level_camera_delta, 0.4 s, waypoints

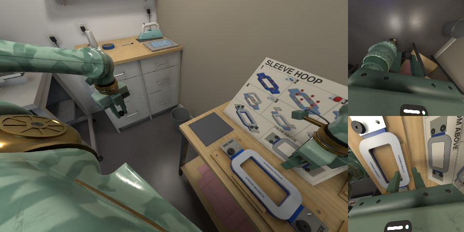R 368 370 135, -1 100 0, 87 1 49, 33. L -224 361 336, 1 100 0, 63 0 77, 24. Base. Head 36 48. Camera 473, 0 75 66, 100 0 0

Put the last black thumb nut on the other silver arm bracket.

R500500499500500500500 L500500499500500500491 B507482530
